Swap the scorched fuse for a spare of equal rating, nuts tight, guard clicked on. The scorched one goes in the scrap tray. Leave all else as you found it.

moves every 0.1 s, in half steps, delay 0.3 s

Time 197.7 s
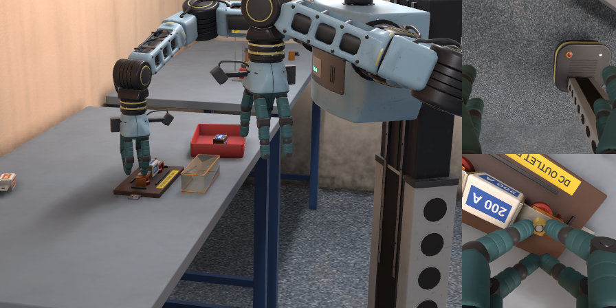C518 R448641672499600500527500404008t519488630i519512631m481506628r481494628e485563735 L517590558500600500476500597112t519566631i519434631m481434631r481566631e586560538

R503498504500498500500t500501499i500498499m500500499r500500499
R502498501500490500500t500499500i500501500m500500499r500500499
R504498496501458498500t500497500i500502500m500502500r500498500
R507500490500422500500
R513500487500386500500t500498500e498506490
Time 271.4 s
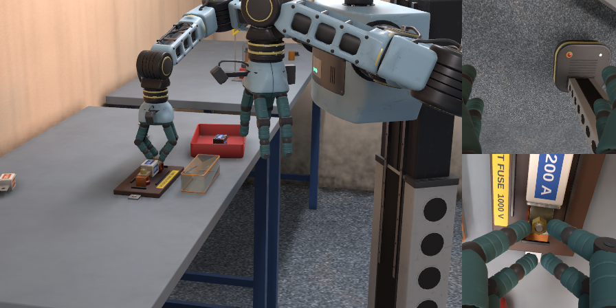C518 R457641700500600500400500497013t518485630i519515630m481509629r481491628e497561761 L517590559500600500476500597112t519566631i519434631m481434631r481566631e586560538

R494500495499436502500
hold
R504500497
Ri500501500
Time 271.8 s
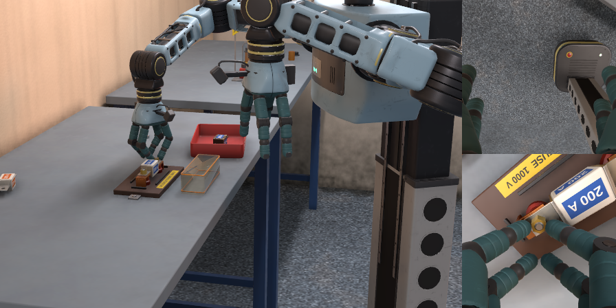C518 R454641699500600500429500430012t518485630i519514630m481509629r481491628e495561759 L517590559500600500476500597112t519566631i519434631m481434631r481566631e586560538

hold
Rt500503501i500503501m500501503r500499503
R505498498501502498500
R505498498501506498500t500504500
R505500498500514500500t500502499i500497500m500498499r500502499
R507500499500534500500t500505497i500490496m500491495r500508495
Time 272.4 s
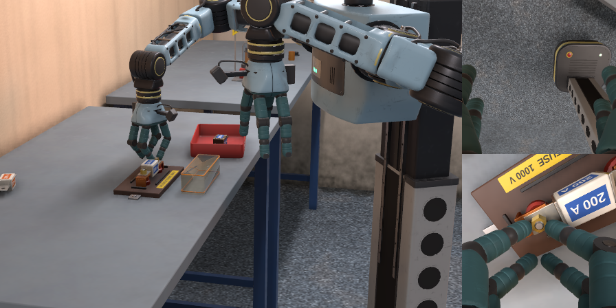C518 R453641698499600500434499425011t518486631i519513630m481510629r481491629e495561759 L517590559500600500476500597112t519566631i519434631m481434631r481566631e586560538

R512500504500562500500t500508496i500485494m500486493r500513493
R517500506500594500500t501509496m500489494
R523498507500626500500t501510496i500485494m500490495r500510495e508496511
R527498505500646500500
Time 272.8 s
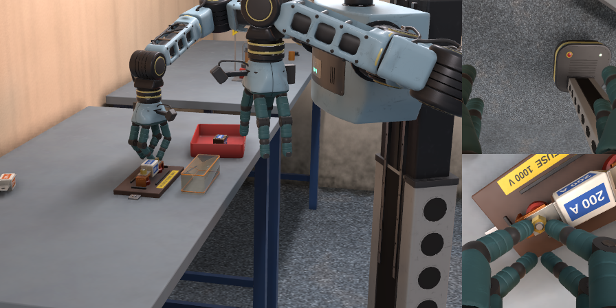C518 R454641698500600500429500429009t518488631i519513630m481508630r481492630e495561759 L517590559500600500476500597112t519566631i519434631m481434631r481566631e586560538

R530498499500656500500
R528498494500660500500
R526498488500662500500e500500500
R522498482500662500500e495496493
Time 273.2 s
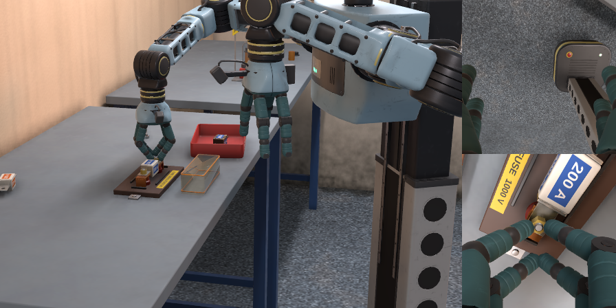C518 R456641700500600500402500482008t518488630i519512630m481506629r481494628e496561761 L517590559500600500476500597112t519566631i519434631m481434631r481566631e586561538

R520498479500664500500e492498489
R514498480500636500500e495498493
R509498487499588502500
R504498493499544502500
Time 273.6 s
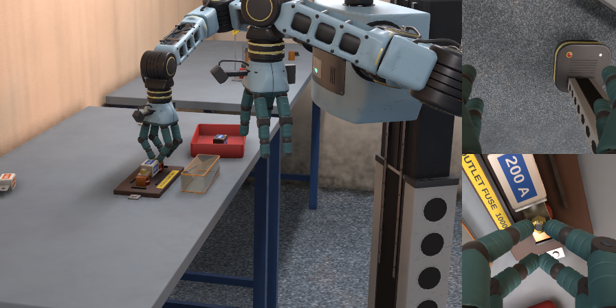C518 R460641699500600500423500564008t518488630i519512630m481506629r481494628e497561761 L517590559500600500476500597112t519566631i519434631m481434631r481566631e586560538

hold
hold
hold
hold
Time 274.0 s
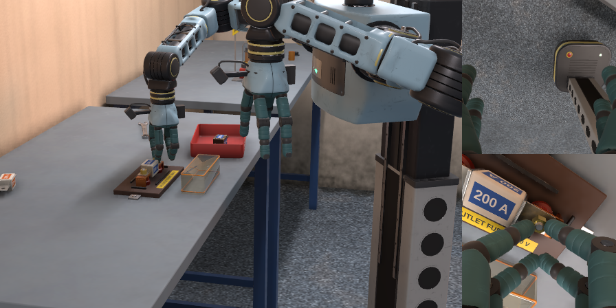C518 R462641696500600500471500596008t519489630i519513630m481506629r481494628e496561760 L517590559500600500476500597112t519566631i519434631m481434631r481566631e586561538

R500498500500500500500t500507498i500488495m500493497r500508497
R499498502500492500500t500502499i500496498m500498499r500503499
R497498505500458500500t500499500i500501500m500501500r500499500
R494500512500420500500t500497500i500503500m500503500r500497500
R489500517500382500500t500497500i500503500r500497500e503498504
